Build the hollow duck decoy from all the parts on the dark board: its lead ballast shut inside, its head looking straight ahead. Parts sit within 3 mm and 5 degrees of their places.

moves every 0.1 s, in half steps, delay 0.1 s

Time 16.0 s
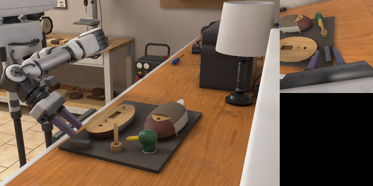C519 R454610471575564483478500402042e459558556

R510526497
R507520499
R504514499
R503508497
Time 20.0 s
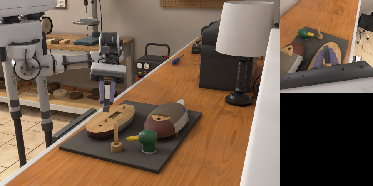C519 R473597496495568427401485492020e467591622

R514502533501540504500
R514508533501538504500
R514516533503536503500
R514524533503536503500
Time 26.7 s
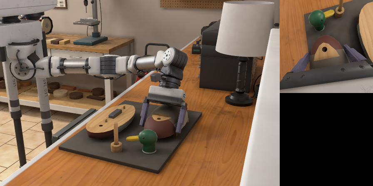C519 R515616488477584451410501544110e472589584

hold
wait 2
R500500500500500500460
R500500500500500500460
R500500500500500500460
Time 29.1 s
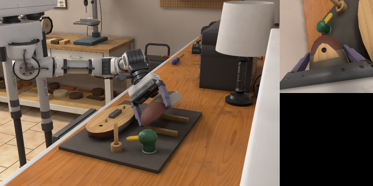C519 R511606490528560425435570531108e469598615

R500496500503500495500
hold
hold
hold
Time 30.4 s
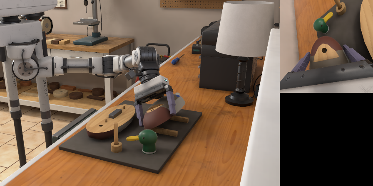C519 R513609489512573433421548538107e471595608

R506510498513500525500
R506512498513500525500
R503514497513500525500
R503514497513500525500
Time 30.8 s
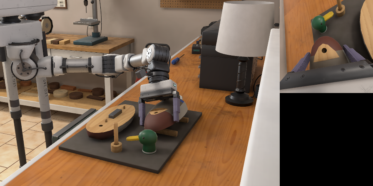C519 R514612488497580440413528542107e472592599

R503514497515500524500
R502516499513500523500
R499514498512500518500
R502510499510500515500
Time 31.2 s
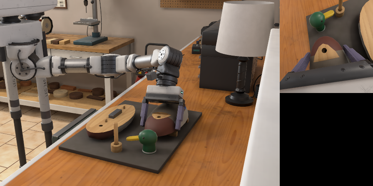C519 R515615488482584448410507543107e472589589

R502506499
R500502500501500502500
hold
R500502500
R500502500501500502510
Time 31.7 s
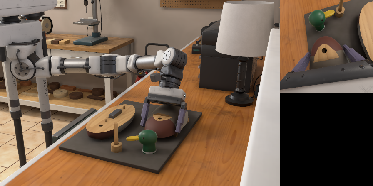C519 R515616488478584451410502544106e472588584

hold
hold
hold
hold
hold
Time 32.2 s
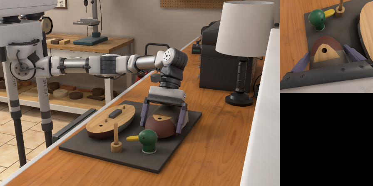C519 R515616488477584451410501544110e472588584

R500500500500500500460
R500500500500500500460
R500500500500500500460
hold
R500500500500500500460
R500500500500500500490
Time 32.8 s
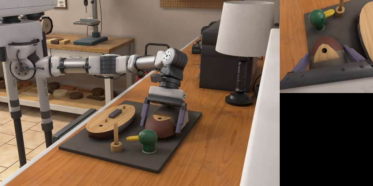C519 R515616488477584451410501544107e472588584

R500500500500500500490
R500500500500500500490
R500500500499500498500
R500496500495500494500
R500490500491500486500
R500484503487500477500
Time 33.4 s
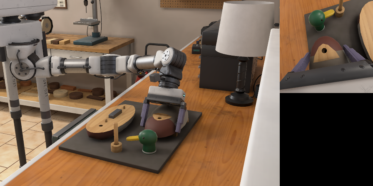C519 R515616488480584450410504544107e472589585

R500480503484500471500
R497480503482500468500
R494480502482500466500
R494482505484498464500
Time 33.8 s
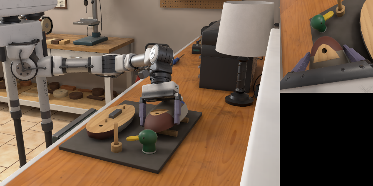C519 R514612488497580440414529542107e472591596

R494482505484498464500
R492484506483500467500e491526552
R492486506483500467500
R494486505485498469500
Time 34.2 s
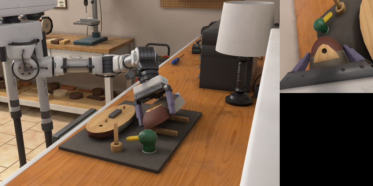C519 R512609489517570431425554537107e471594608

R493488504487498472500
R493488504492500478500
R495490504500500484500
hold
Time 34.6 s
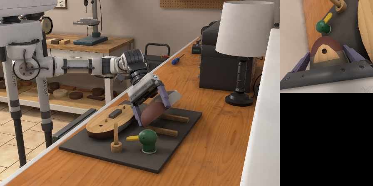C519 R511606490530560426436570531106e469598616

R500498500502500496500
hold
hold
hold
R503504500501502507500
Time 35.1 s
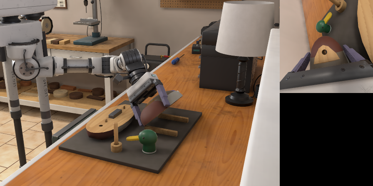C519 R510606490531560426438572532106e468597616

R504508499501502517500
R507512496506500523500
R507514496510498525500
R507510496512500527500
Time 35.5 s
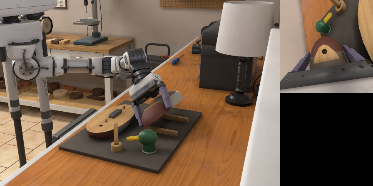C519 R511607490524565428431564534106e469596614

R507510496512500527500
R507510496512500527500
R505510496513500525500
R503510497513502525500
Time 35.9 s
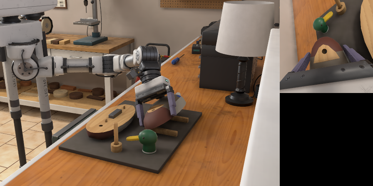C519 R513610489511574434420546538106e471593606

R503512497513502525500
R503514497513500525500
R503514497513500525500
R503516497513500525500
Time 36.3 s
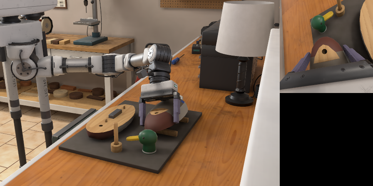C519 R514612488495581442413525542106e472591597

R503516497513500523500
R502514499512500518500
R502510499509500514500
R502506499505500506500
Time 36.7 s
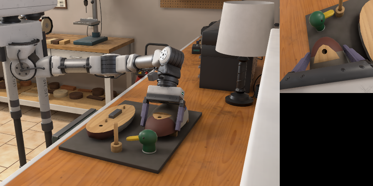C519 R515616488480584450410505544106e472588586

R502502499501500502500
R500502500
hold
R500504500501500502510
hold
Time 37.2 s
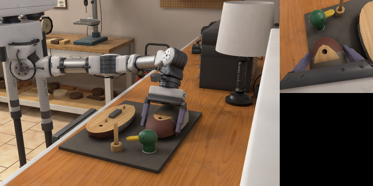C519 R515616488477584451410501544105e472588584

hold
hold
hold
hold
R501500502498500501500
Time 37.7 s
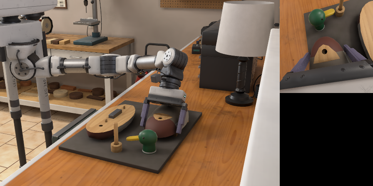C519 R515617488477585452410501544110e472588583

R501500504500500503500
R502500506500498503500
R504500505500498503500
hold
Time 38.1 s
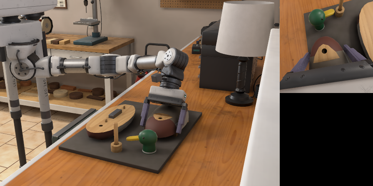C519 R515616488476584451410500543110e472588584

R503502503
hold
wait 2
R503502503500502500460
R503502503500502500460
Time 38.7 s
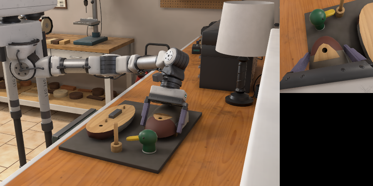C519 R515616489476584451410499543110e472588584

R501502502502500499460
R500502500502500499460
R500502500499500498490
R500502500499500498490
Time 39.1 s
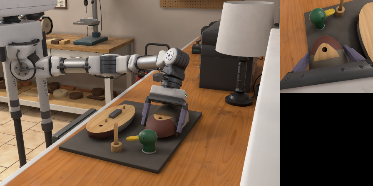C519 R515616489476584451410498543108e472588583

R500502500500500500490
hold
R500500500498502494500
R499494498494500489500
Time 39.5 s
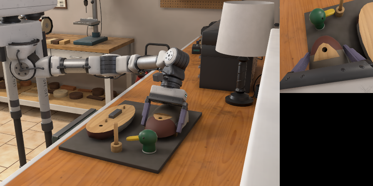C519 R515616489475584451410498543108e472588584

R500490500488500482500
R497484500484500474500
R496480501482500468500
R494478502480498467500
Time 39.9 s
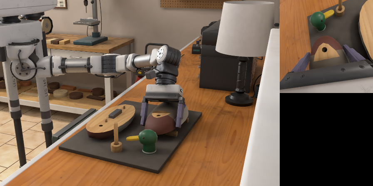C519 R515614489488582444411516542107e472590592

R495480504482498466500
R495480504483500467500
R494482505483500467500
R492484506484500464500
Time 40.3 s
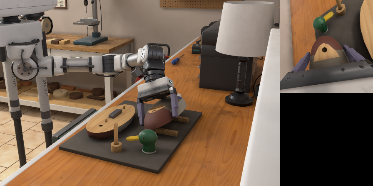C519 R513609489508574434418543538107e471593605

R492486506485498466500
R492486506486498470500
R494490505490500475500
R497490503498500481500
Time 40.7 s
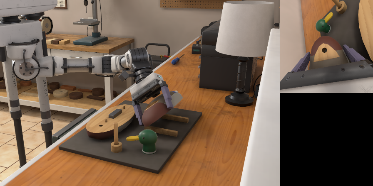C519 R511606491525563426431565532107e469596615

R498492501501500489500
hold
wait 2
R500500500502500499500
hold
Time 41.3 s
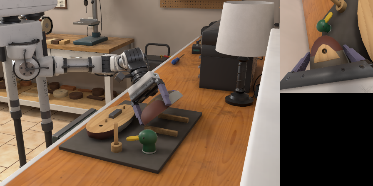C519 R511605491529560426436570532107e468596617

hold
hold
R502504499499500508500
R503508497501500517500
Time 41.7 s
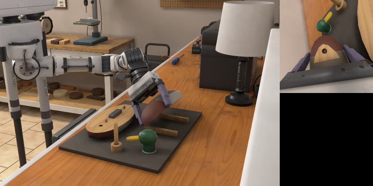C519 R511605491529561426436570532107e468595617

R505512496505500525500
R507512496509500526500
R507512496512500527500
R507510496513500525500
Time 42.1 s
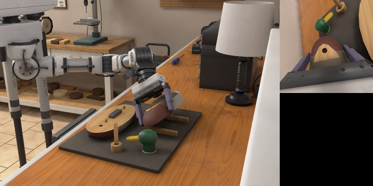C519 R512608490517569429424555535106e470595613

R506510495512500524500
R505510496512500524500
R503512497513502525500
R506512498512502527500
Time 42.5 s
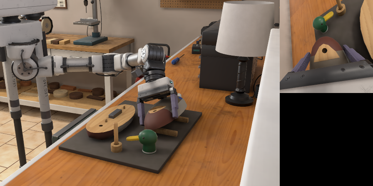C519 R514610489506576435416539539106e471592604

R505512496513500525500
R503514497513500525500
R502516499515500524500
R502516499515500524500
